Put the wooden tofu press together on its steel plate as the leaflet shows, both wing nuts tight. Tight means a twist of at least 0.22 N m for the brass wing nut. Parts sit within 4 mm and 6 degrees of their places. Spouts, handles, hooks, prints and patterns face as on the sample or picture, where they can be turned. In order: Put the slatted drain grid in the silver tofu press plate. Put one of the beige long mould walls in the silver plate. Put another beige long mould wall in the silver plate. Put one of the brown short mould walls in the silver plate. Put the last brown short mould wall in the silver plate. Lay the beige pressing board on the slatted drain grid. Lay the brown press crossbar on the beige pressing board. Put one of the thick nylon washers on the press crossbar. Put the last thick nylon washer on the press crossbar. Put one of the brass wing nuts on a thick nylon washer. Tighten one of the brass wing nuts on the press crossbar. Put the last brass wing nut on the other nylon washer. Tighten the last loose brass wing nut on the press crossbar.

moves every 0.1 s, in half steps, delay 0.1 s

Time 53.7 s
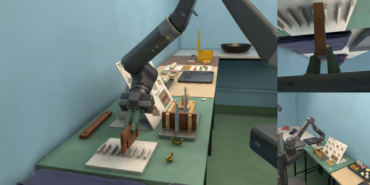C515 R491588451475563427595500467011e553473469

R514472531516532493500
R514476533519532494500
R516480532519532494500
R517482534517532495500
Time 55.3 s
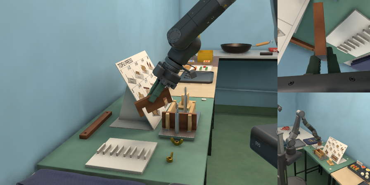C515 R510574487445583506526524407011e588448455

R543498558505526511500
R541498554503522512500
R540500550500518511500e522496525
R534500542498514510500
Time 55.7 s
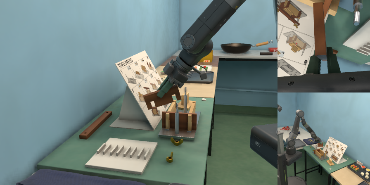C515 R519573499441578521505530405011e591448457

R528498538496510511500
R526498534496508511500
R530498539494510511500
R544498555489514516500
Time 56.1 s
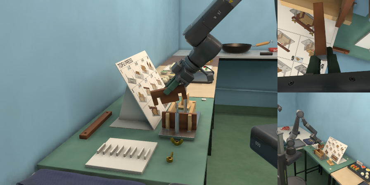C515 R525573508437574525494528404011e596447463

R552496569487516521500
R556496574484514524500
R554500568484512522500
R549506562482512519500
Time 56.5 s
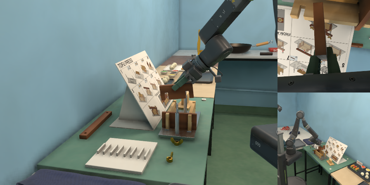C515 R536573522430567526481517403011e602448475

R538514547483510516500
R524524531488506512500
R514524516492504508500
R506512504
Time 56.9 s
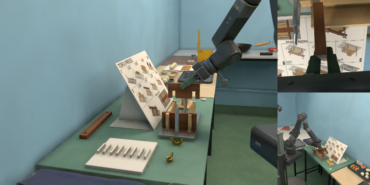C515 R544576533424561523473502404011e605453488

R502502499500500500500
hold
hold
hold
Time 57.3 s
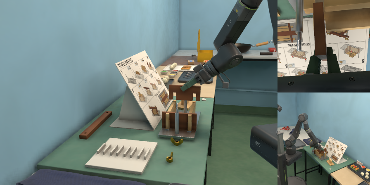C515 R545578534423560523472501404011e605454491

hold
R498500496
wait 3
R499500498
R499504498500498500500
R499506498
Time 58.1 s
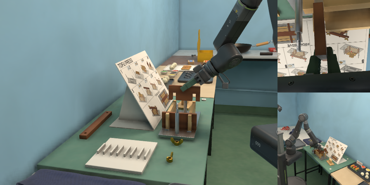C515 R545578534423560523472501404011e605454491

R500508500
R500510500
R499510498
R501510497
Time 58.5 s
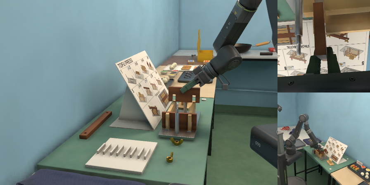C515 R544580534423560522473500404011e604456493

R501510497
R501510497
R499510498
R499512498
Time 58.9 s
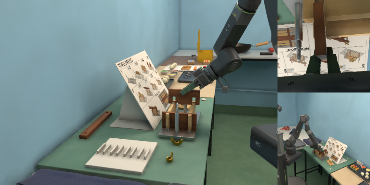C515 R545583534423560522473500404011e603457496

R499510498
R501510497
R501510497
R501510497
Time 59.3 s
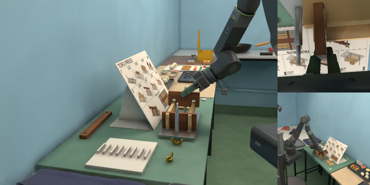C515 R544585534423560522473501404011e602459498

R499510498
R499510498
R502510499
R502510499
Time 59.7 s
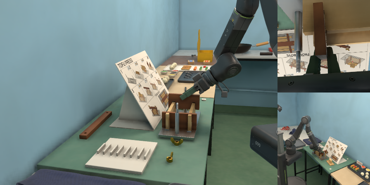C515 R544588534423560522473500404011e601461501

R501510497
R499510498
R499510498
R499510498
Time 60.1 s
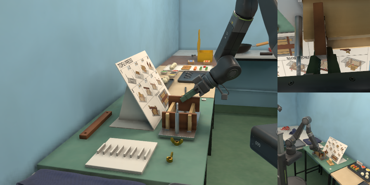C515 R544590534423560522473500404011e601463503

R501510497
R501510497
R502510499
R502512499
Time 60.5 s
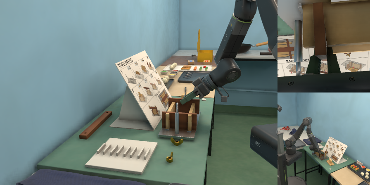C515 R544593534423560522473500404011e600465506

R499512498
R499510498
R501508497
R501506497
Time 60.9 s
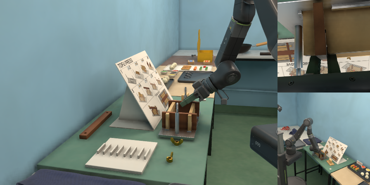C515 R544595534423560522473500404011e599467508

hold
R499502498
hold
R499500498500500500500
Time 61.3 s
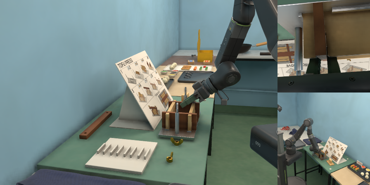C515 R544596534423560522473500404011e599467509

hold
hold
hold
hold
R501500497500500500513
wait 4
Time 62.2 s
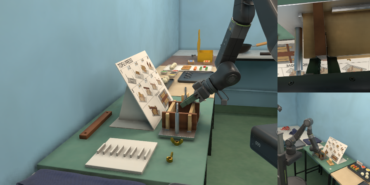C515 R545596534423560522473500404021e599467509

hold
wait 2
R515478494
R531460495
R546454519501504502500
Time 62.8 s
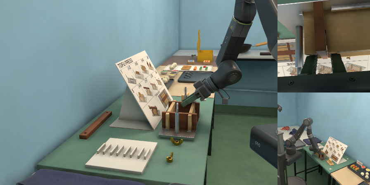C515 R547593534423560522473500404024e600466508

R551460552501508502540
R552472580501508502540
R550484589500510500540
R540494596499512498540
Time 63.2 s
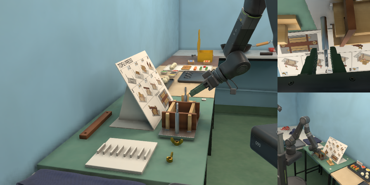C515 R558586546424559526468500405024e609461504

R527502597500512500540
R514510592502510499535
R504514583501510497500
R493518564500508500500
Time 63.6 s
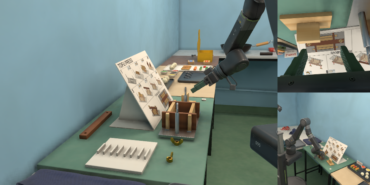C515 R563587567426560531461500408068e613465510

R487520545500506500500
R491514524
hold
hold
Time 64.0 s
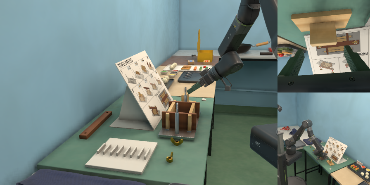C515 R561591576428560534458500409078e611470515

hold
R490508502
R481520506
R475528509
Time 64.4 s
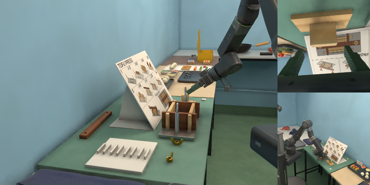C515 R560592576428560534458500409078e610470516

R475530509
R479528507
R483522505
R486514504
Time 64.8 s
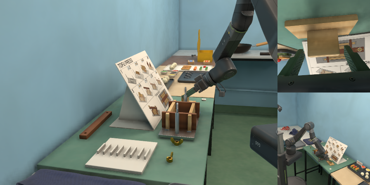C515 R555598578428560534458500409078e607476521

R492508501
R497504499
hold
hold
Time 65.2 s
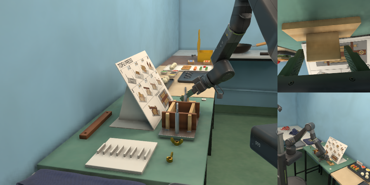C515 R554600579428560534458500409078e606478522

R499498498500500500460
R499498498500500500460
R499498498502500499460
hold
R499500498500500500460
R499500498500500500490
R501500497500500500490
